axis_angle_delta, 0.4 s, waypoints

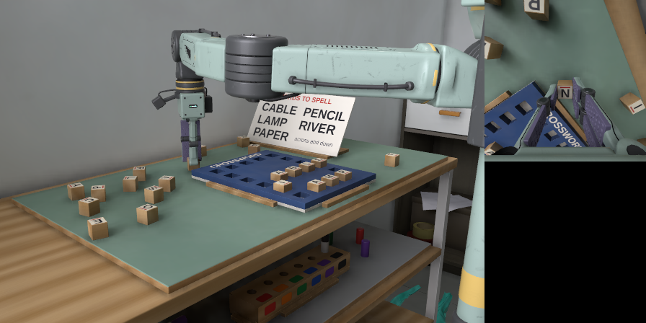R 762 319 50, 0 0 -100, 99 -16 0, 25. Base. Camera -298 618 335, 90 -36 -27, -37 -93 -1

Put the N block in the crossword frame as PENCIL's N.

position: -2.5 -1.0 4.5; rotation: 0.01 -0.01 1.00 18.2; gripper: 1.6
base: 0.0 0.0 0.0
